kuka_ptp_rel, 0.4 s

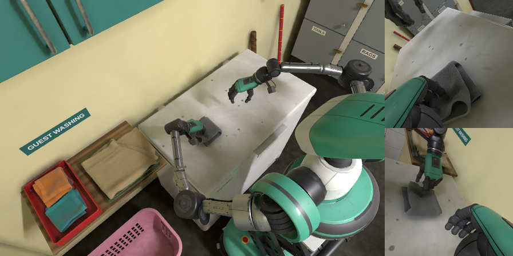R joints 91 56 -83 108 89 -52 -2, 512 -102 1000, 5 6 -100, 59 80 8, 50, tips 15 14 124, 21 79 125, 4 79 125, -13 80 122, -28 81 109. L joints 58 39 -51 79 93 -74 -58, 537 138 875, 0 -4 -100, -10 99 -4, 43, tips 15 -7 125, 15 -87 125, 6 -44 74, -10 -40 66, -22 -39 60. Torso joints 262. Base. Camera 11 512 1906, 47 -31 -83, -60 -80 -4

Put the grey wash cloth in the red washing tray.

R: PTP_REL {A1 -0.06, A2 -0.01, A3 0.01, A4 -0.15, A5 0.12, A6 0.03, A7 -0.19}
R: GRIP(49.7)
L: PTP_REL {A1 -4.15, A2 6.81, A3 2.22, A4 7.24, A5 2.06, A6 0.38, A7 0.08}
L: GRIP(42.6)
